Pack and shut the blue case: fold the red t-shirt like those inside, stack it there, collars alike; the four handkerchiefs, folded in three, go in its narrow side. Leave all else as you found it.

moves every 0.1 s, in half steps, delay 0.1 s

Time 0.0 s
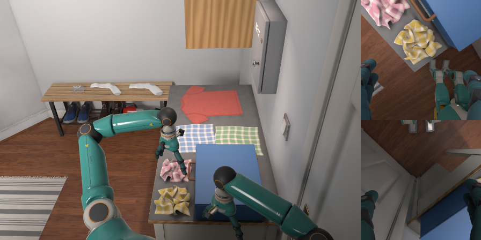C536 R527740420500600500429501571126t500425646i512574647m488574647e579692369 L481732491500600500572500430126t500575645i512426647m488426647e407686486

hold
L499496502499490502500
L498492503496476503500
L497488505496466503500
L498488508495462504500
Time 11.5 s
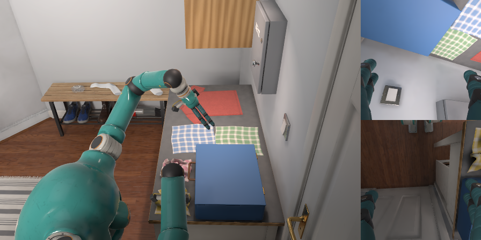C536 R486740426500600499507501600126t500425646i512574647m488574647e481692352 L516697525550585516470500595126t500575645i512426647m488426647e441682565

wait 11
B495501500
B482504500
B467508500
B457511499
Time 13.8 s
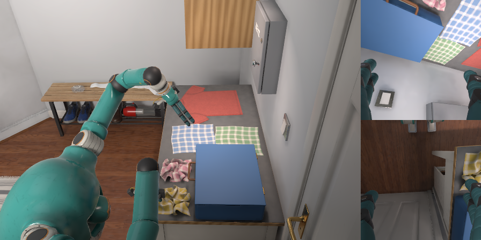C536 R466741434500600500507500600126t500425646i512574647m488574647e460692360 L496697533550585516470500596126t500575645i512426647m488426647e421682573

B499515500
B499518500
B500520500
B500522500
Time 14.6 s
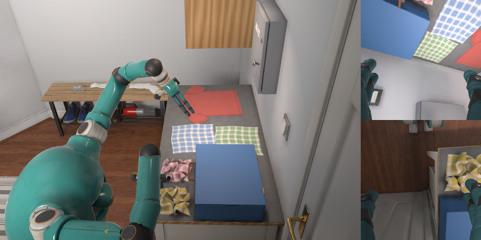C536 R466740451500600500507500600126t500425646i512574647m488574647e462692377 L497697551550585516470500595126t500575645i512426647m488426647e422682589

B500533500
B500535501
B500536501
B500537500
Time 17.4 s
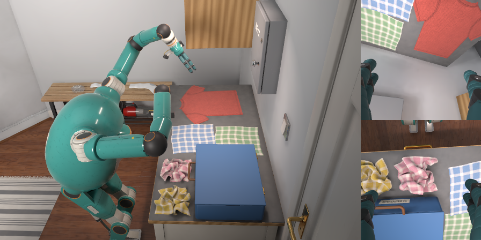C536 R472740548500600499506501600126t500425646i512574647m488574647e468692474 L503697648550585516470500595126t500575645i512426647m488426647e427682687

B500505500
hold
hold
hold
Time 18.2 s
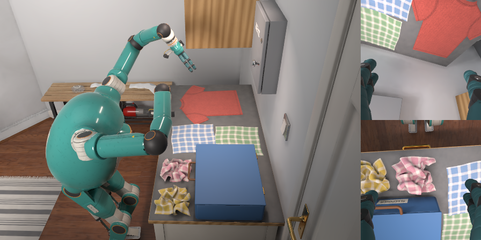C536 R473741550500600499505501600126t500425646i512574647m488573647e468692477 L503697650550585516470500595126t500575645i512426647m488426647e427682689

R514518476499468486500i500489500m500489500
R514516476497468485500t500510499i500490499m500490499
R514516478496468486500t500507500i500490500m500490500
R514516478496468486500t500506500i500489500m500489500
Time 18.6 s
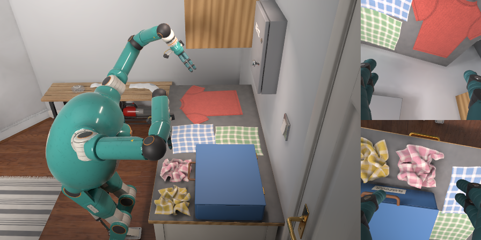C536 R476744545511599499482503598103t500439646i512559647m488559647e467694472 L503697650550585516470500595126t500575645i512426647m488426647e427682689

R513516477494468485500t500506500i500488500m500488500
R513516477493468484500t500506500i500489500m500489500
R514518476492468486500t500507500i500489500m500489500
R514516476492468486500t500508500i500488500m500488500
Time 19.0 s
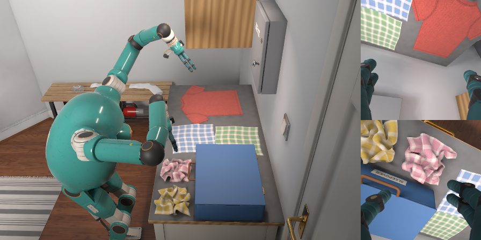C536 R479748540522598498460510591082t500446646i512546647m488546647e465696467 L503697650550585516470500595126t500575645i512426647m488426647e427682689

R513516477492470486500t500509500i500488500m500488500
R513518477490470485500t500509500i500489500m500489500
R513518477489470487500t500509500i500495500m500495500
R513516477487470486500t500509500i500496500m500496500
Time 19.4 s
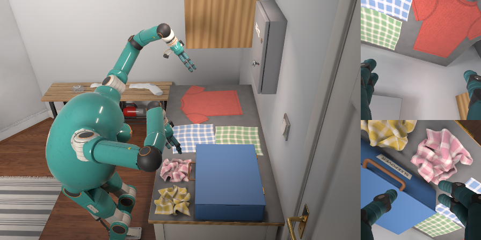C536 R482751535532595498442522578059t500457646i512533647m488533647e463699462 L503697650550585516470500595126t500575645i512426647m488426647e427682689

R514516476487470486500t500511500e486498481
R514516476487470486500t500507499i500492499m500492499e485502478
R514516478487470486500t500503500i500499500m500499500e487508479
R513518477484472487500t500508499i500495499m500495499e488508480
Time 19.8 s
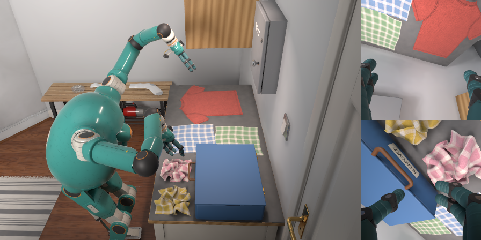C536 R485755530542591497429535561044t500467645i512528647m488528647e460700458 L503697650550585516470500595126t500575645i512426647m488426647e428682689

R513518477484472487500t500502500i500503500m500503500
R514516478484472487500
R513518477483472486500
R514518476483472486500
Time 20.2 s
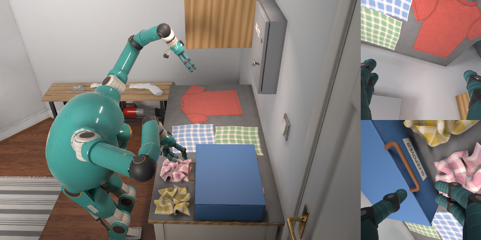C536 R488758525551586497422548540042t500470645i512529646m488529646e457701453 L503697650550585516470500595126t500575645i512426647m488426647e427682689

R513518477483474486500t500499500
R513516477480474487500
R513516477480474487500
R513516477482476488500
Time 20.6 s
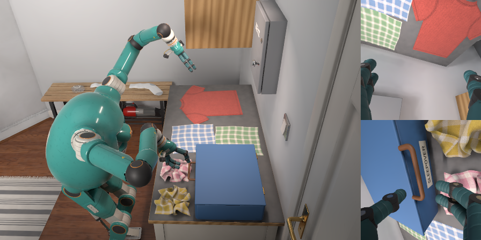C536 R491762520560580496422560516044t500469645i512530646m488530646e454703449 L503697650550585516470500595126t500575645i512426647m488426647e427682689

R508510486489486491500
R503504495495496497500
hold
hold
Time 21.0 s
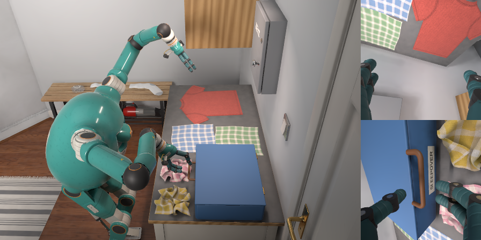C536 R493764517564577496424564505044t500469645i512530646m488530646e452705447 L503697650550585516470500595126t500575645i512426647m488426647e427682689

R508508498t500504500i500496500m500496500
R514518496t500505500i500495500m500495500
R518524496
R518522496t500501500i500499500m500499500
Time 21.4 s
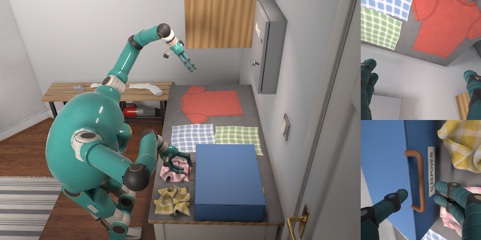C536 R495766517564577496423564505037t500473645i512527646m488527646e453706447 L503697650550585516470500595126t500575645i512426647m488426647e427682689

R516522495t500503500i500498500m500498500
R514520496i500497500m500497500
R510514499t500503500
Rt500501500
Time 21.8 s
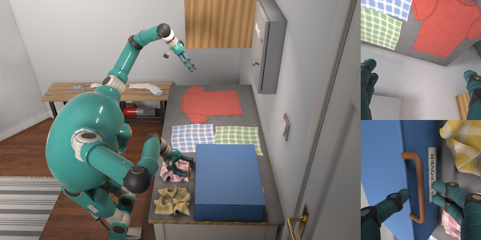C536 R498771516564577496423564505031t500476645i512524646m488524646e453709446 L503697650550585516470500595126t500575645i512426647m488426647e427682689

R500500500t500504499i500498499m500498499
Rt500499500i500500501m500500501
Rt500499500
Ri500501501m500501501
Rt500508501i500492500m500492500
Rt500511500i500487499m500487499
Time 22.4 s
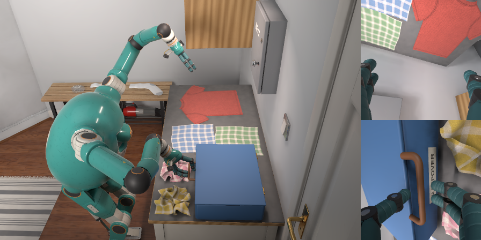C536 R498771516564577496423564505030t500476645i512523647m488523647e453709446 L503697650550585516470500595126t500575645i512426647m488426647e427682689

Rt500509500i500491499m500491499
Rt500504499
Rt500503500i500497500m500497500
Rt500502499i500498499m500498499
Rt500506498i500495499m500495499
Rt500501500i500499500m500499500
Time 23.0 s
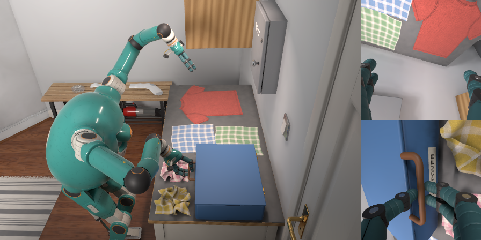C536 R498771516564577496424564505006t500488645i512511646m488511646e453709446 L503697650550585516470500595126t500575645i512426647m488426647e427682689

Rt500504499i500497499m500497499
Rt500508497i500494498m500494498
Rt500509496i500493497m500493497
Rt500509496m500493497
hold
Ri500494498m500494498
hold
R500484500
R502458501
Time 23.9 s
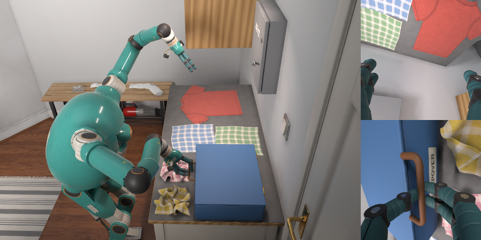C536 R498771516564577496423564505002t500490644i512509646m488509646e453709446 L503697650550585516470500595126t500575645i512426647m488426647e427682689

R504438500
R505434498
R507436499501500498500
R512436500500500496500t500507497i500495498m500495498e489464499
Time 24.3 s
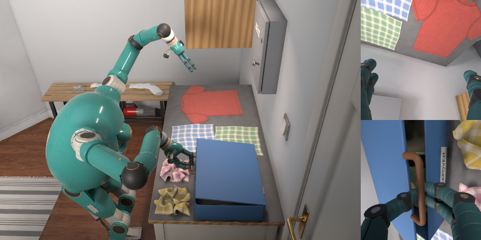C536 R500758516564577496424564505001t500490644i512508645m488509645e451703446 L503697650550585516470500595126t500575645i512426647m488426647e427682689

R514436499499500493500e489466499
R516436500499500490500t500506498i500496499m500496499e489466499
R519436499499500490500i500497499e491470500
R522438498500500491500t500505498m500497499
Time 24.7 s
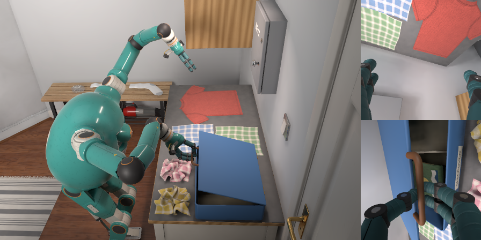C536 R503745516568573496427569505001t500490645i512508646m488508646e449696446 L503697650550585516470500595126t500575645i512426647m488426647e427682689

R524440497500500491500t500504498i500498499m500498499
R526438498499500490500t500502499i500499500m500499500
R530440499499500490500t500502499i500501500m500501500
R533442498500500491500t500501499
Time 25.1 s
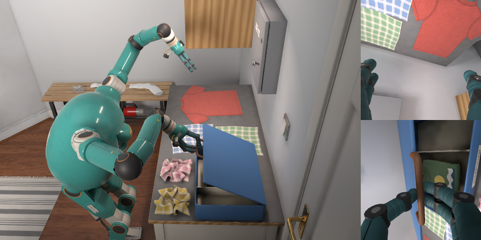C536 R509732515573569495432573504002t500489645i512508646m488509646e447691446 L503697650550585516470500595126t500575645i512426647m488426647e427682689

R533446498500500491500i500501500m500501500
R538448498499500490500t500501500
R540446497499500490500t500504499i500497499m500497499
R542450498500500491500t500507497i500494498m500494498
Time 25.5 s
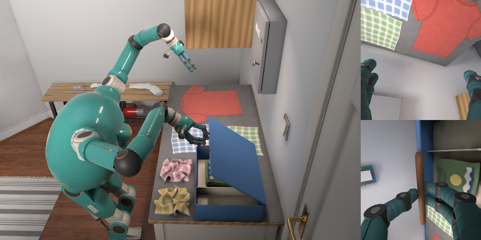C536 R517720515577564495436577504004t500489645i512511646m488511646e447688447 L503697650550585516470500595126t500575645i512426647m488426647e427682689

R545452497500500491500
R545454497499500490500t500505498
R547456498499500490500t500503499i500497499m500497499
R548458497499500490500t500502499i500498499m500498499
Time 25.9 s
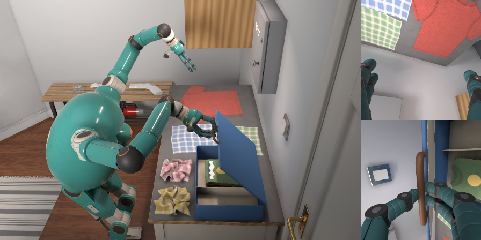C536 R527711514581559495441581504001t500491644i512509646m488509646e449687450 L503697650550585516470500595126t500575645i512426647m488426647e427682689

R549460498500500491500t500501500i500499500m500499500e509488517
R552460497500500491500t500499500
R555462496499500490500i500499500
R557468497499500490500m500499499
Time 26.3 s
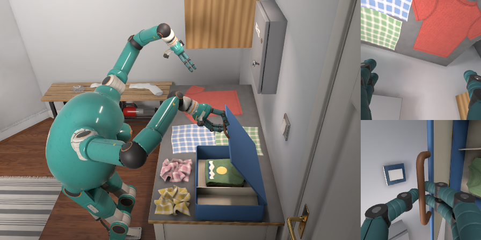C536 R538702513584554495446584504003t500490645i512510647m488510647e452685453 L503697650550585516470500595126t500575645i512426647m488426647e427682689

R557472497500500491500
R557474497500500491500i500499499
R545482497499500493500i500498499
R522492498t500502499i500497499m500497499
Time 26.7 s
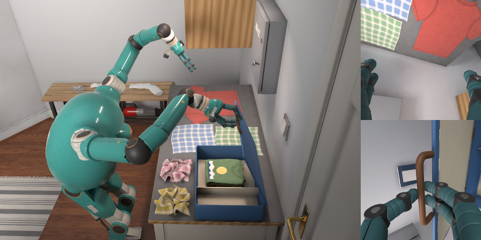C536 R551696513587549495451587503004t500489645i512511646m488511646e455685458 L503697650550585516470500595126t500575645i512426647m488426647e427682689

R503498499499500497500t500504499i500495499m500495499
Rt500505498i500495498m500495498
Ri500495498
R517494498499500497500t500502499i500497499m500497499
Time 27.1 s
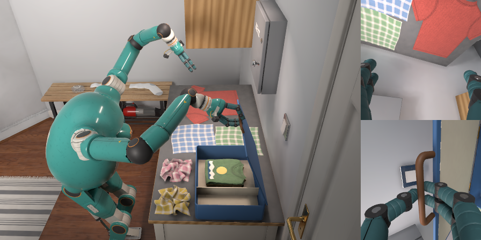C536 R552696513588548494452588503002t500490645i512509646m488509646e456686459 L503697650550585516470500595126t500575645i512426647m488426647e427682689

R548484497499500493500t500501500m500498500
R568480497500500491500i500498499m500499500
R574484495499500493500t500500501i500499499
R574488495498500495500
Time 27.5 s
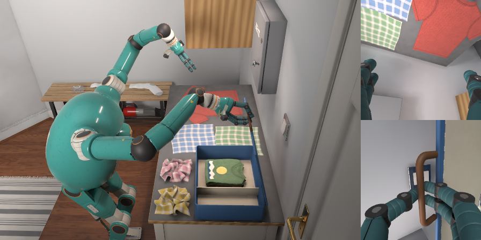C536 R563693512590544494456590503002t500491645i512509646m488509646e459686463 L503697650550585516470500595126t500575645i512426647m488426647e427682689

R568490497500500496500i500499500
R561496497501500498500t500498500i500502501m500502500
R557500497
R549500498
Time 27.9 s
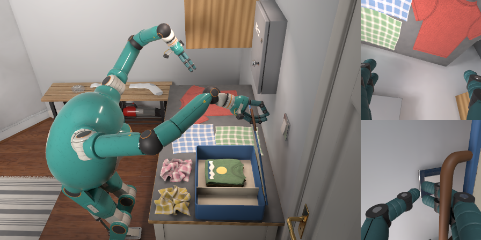C536 R577691511590543494457590503003t500490645i512509646m488510646e465688473 L503697650550585516470500595126t500575645i512426647m488426647e427682689

R545500497
R538502498
R530504499
R528506499
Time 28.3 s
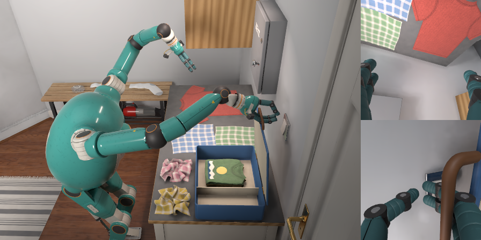C536 R586691510590543495458590503005t500489645i512510646m488510646e469689483 L503697650550585516470500595126t500575645i512426647m488426647e427682689

R528508499m500500501
R522510498
R512510500m500501501
hold
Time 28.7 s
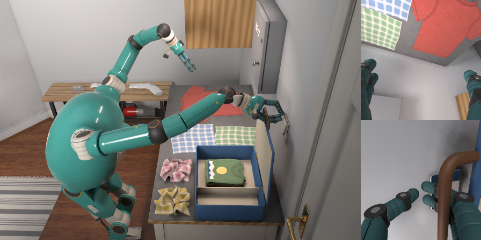C536 R591691510590543495457590503003t500489645i512508646m488510647e471690490 L503697650550585516470500595126t500575645i512426647m488426647e427682689

Ri500503501
Ri500504501m500502500
R500506500t500494500i500510501m500508500
R493502501i500512501m500509500
R486502501i500511500m500510500
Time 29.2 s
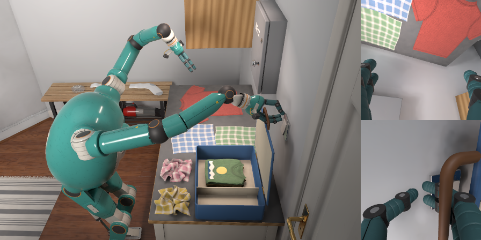C536 R590691510590543495457590503009t500486645i512512647m488512647e471690491 L503697650550585516470500595126t500575645i512426647m488426647e427682689

R483504502i500509500m500507500
R483506502m500505500
R481508501m500503500e491494467
R479508500i500503500m500501500
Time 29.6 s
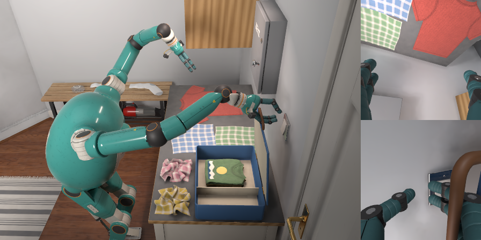C536 R586690511590542495458591503019t500483645i512519646m488519646e469689485 L503697650550585516470500595126t500575645i512426647m488426647e427682689

R477510501i500502500
R477510501i500501501m500499500
R476508503i500501501
R481508501i500501501m500499500
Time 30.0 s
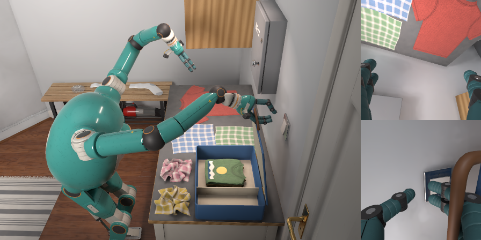C536 R581691511591542495458591503018t500483645i512518646m488518646e467688479 L503697650550585516470500595126t500575645i512426647m488426647e427682689

Ri500501501m500499501
Ri500500501
R500504500
hold
Ri500501500 L508502482499502497500t500492500i500509500m500509500
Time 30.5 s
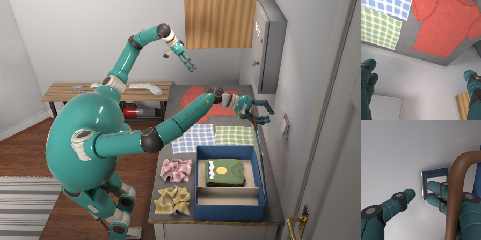C536 R579691511590542494458591503017t500483645i512517647m488516647e466688476 L503697650550585516470500595126t500575645i512426647m488426647e428682689

L520506452498508495500t500488500i500512500m500512500
Rm500500499 L531510428499512490500t500489500i500511500m500511500
Ri500501500m500500499 L535512421498512487500t500491499i500511499m500511499
L532512422497512489500t500493500i500511500m500511500
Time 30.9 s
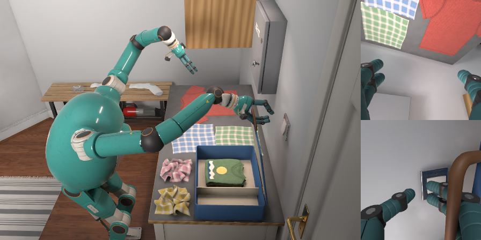C536 R579691511590542494458591503016t500483645i512516647m488516647e466688476 L506698641554583513475502597110t500564646i512437647m488437647e432681687

Rm500501501 L532512422497512489500t500494500i500511500m500511500
Ri500501500 L533510420498512487500t500494500i500512500m500512500e533484473
L535510421498512487500t500493500i500512500m500512500
L532510422498512487500t500492500i500512500m500512500
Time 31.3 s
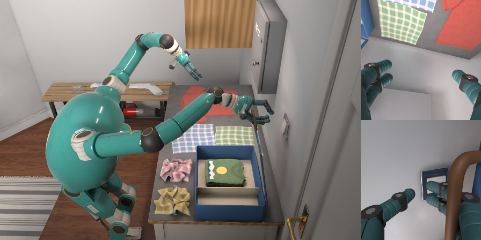C536 R579691511590542494458591503016t500483645i512516647m488516647e466688476 L514701623562578506483505599089t500556646i512451647m488451647e440678681

Rm500501500 L534512423498512487500t500492500i500512500m500512500
Ri500502500 L534512423498512487500t500491500i500512500m500512500
L532510422498512487500t500491500i500511500m500511500
L532510422499512486500t500491500i500505500m500505500
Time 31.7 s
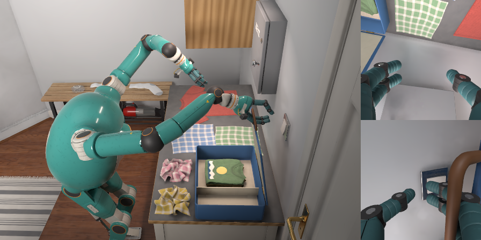C536 R579691511590542494458591503016t500483645i512516647m488516647e466688476 L521703606569572500493507599065t500547646i512465647m488465647e449677673

Ri500502500 L535512421499512486500t500489500i500504500m500504500e539496455
L534512423499512486500t500488500e536494451
L532510422499510486500t500496499i500505499m500505499
L533510420499510486500t500487496i500513497m500513497
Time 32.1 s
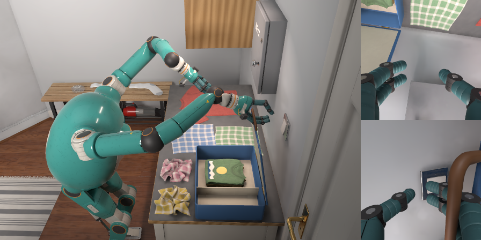C536 R579691511590543494458591503016t500483645i512515646m488516647e466688476 L528705589576565493502508600046t500534646i512471647m488471647e458676663

L535512421501510487500t500496499i500503499m500503499e546520446
L536512431501508487500t500486497i500507498m500507498e546532450
Ri500503501 L541510447499504486500t500503502i500493502m500493502e540540461
L544510458496502486500e536542465
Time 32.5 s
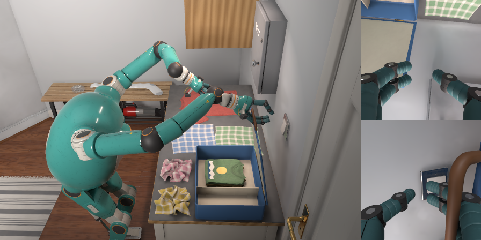C536 R579691511590542494458591503016t500483645i512515646m488516647e466688476 L535707572581558488509507599029t500525644i512478645m488478645e467679652

L544508463496502486500e529536468
L544506463496502486500i500497500m500497500e526534469
Re501504498 L544510463496502486500e524536465
L545510461496500486500e523534463
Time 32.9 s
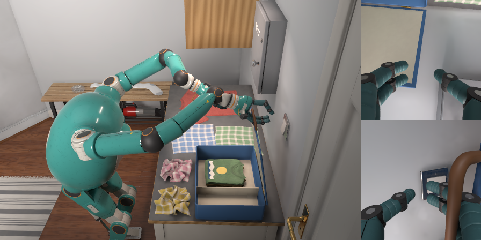C536 R579691511590542494458591503016t500483645i512516647m488516647e466688476 L544709563586549486511509599039t500529645i512473647m488473647e474687644

L545506461496500486500e520530461
Rm500500499 L545512461497502489500e519534462
L544508463496502486500e517532461
L541510468497500489500e513526464
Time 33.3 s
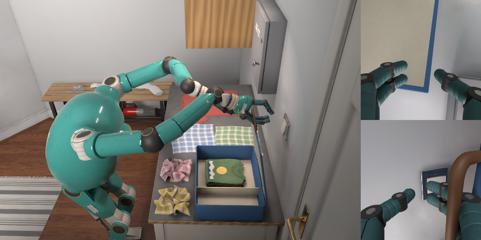C536 R579691511590542494458591503017t500483645i512516647m488516647e466688476 L554711555590541484513510599040t500529645i512472646m488472646e478694636

L537506479498500492500
Rm500501501 L534502489499500493500
L533504491
L524502493500500496500
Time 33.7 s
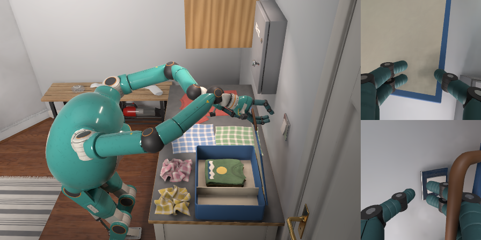C536 R579691511590542494458591503016t500483645i512516647m488515646e466688476 L562712550592535483513511598040t500529645i512472646m488472646e481699629

Ri500502500 L512502495
hold
Lm500499501
hold
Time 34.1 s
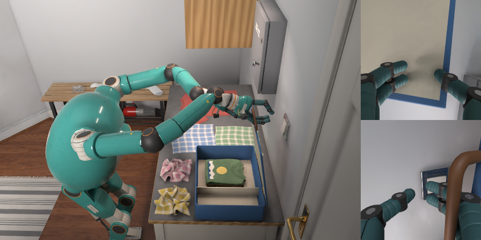C536 R579691511590542494458591503016t500483645i512515646m488515646e466688476 L565712549593533483514511598039t500529645i512472646m488473646e481700627

Rt500496500i500508501m500506501 L506500501502500501500m500498501
R500500500i500509501m500507501 L511500501504502500500
R500500500i500509501m500507500 L515502502507502499500
R502502501i500508500m500506500 L518502501510502499500m500497501
R500504500 L519502499509502500500
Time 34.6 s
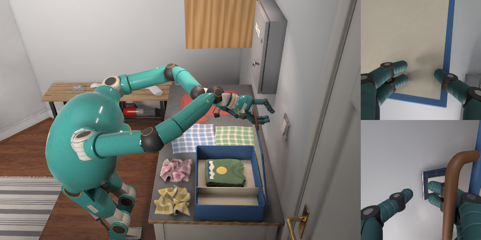C536 R579691511591542494458591503023t500479645i512519647m488519647e466688476 L566712549593533483516508598039t500529645i512472646m488473646e481699627

R496506500i500507501 L522502498507502499500
R491506500 L522502498505502498500m500498501
R491508500i500508502m500506501 L523502499505502498500m500501500
R491510500i500509502 L523502499506502501500
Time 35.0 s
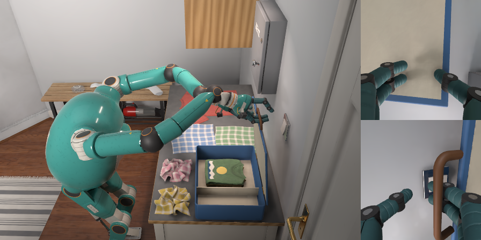C536 R578690511591542495458591503022t500479645i512518646m488518646e466688475 L569712549593533484517502599040t500529645i512472646m488471647e481699625

R491510500 L522502498506504501500
R491506500i500506501 L520498497505504498500
R491502500 L519498499505502498500
R491500500m500500501 L516498500505502498500
